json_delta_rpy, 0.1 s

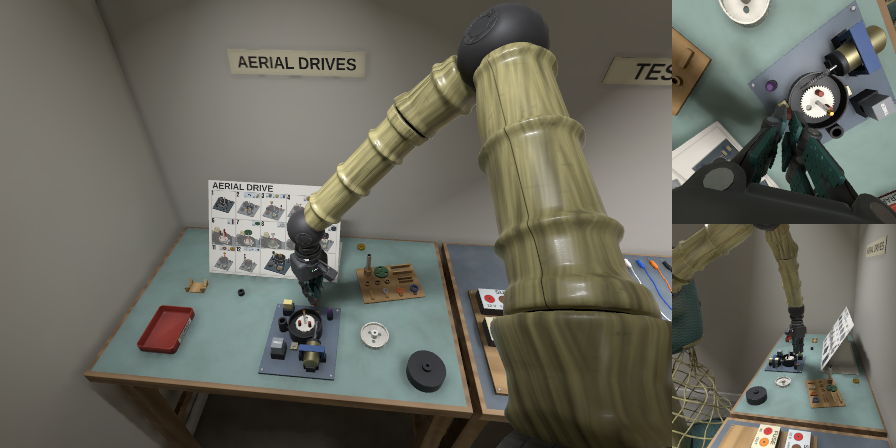R 664 -245 923, 0 -1 -100, -9 100 -1, 7. Base. Head -28 39. Camera 126 -40 1634, 69 -36 -63, -46 -89 0

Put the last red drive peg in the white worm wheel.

{"arm": {"position": {"x": -2.9, "y": 9.2, "z": -1.6}, "rotation": {"roll": -0.1, "pitch": 0.0, "yaw": -5.1}, "grip": 0.00}}
